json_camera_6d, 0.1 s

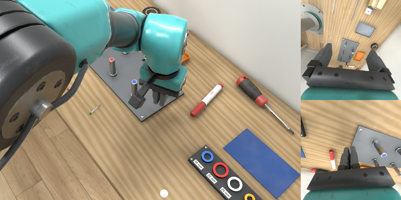R 27 -8 719, -2 59 81, -92 -33 22, 4. L -248 -393 714, -3 59 81, 68 -58 45, 94. Camera 645, 2 -59 -81
{"right": {"position": [0.027, -0.008, 0.719], "rotation": [-0.399, 0.734, -0.550, -0.917, -0.333, 0.220], "gripper": 0.004}, "left": {"position": [-0.248, -0.393, 0.714], "rotation": [-0.736, -0.560, 0.381, 0.676, -0.583, 0.450], "gripper": 0.094}}

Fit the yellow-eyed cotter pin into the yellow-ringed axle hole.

{"right": {"position": [0.028, -0.010, 0.721], "rotation": [-0.399, 0.735, -0.549, -0.917, -0.333, 0.221], "gripper": 0.001}, "left": {"position": [-0.248, -0.393, 0.714], "rotation": [-0.736, -0.560, 0.381, 0.676, -0.583, 0.451], "gripper": 0.094}}
